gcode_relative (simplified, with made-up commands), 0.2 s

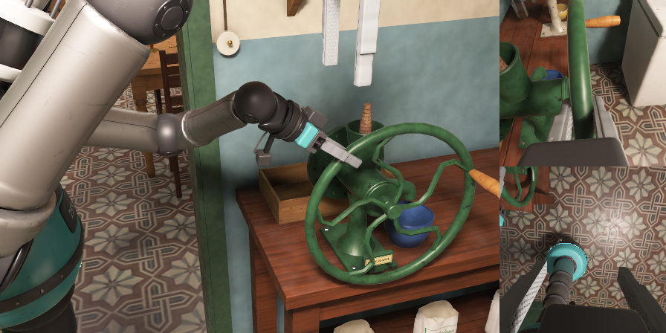R 440 -108 584, 0 0 -100, 0 -100 0, 80. L 569 115 334, 81 2 -59, 1 -100 -2, 20. Camera 195 -621 743, 21 86 -46, 97 -25 -3

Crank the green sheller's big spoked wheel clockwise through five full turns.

T2 G91 G1 X39.2 Y-0.9 Z22.0 A0.2 B2.8 C-0.1 S0.0
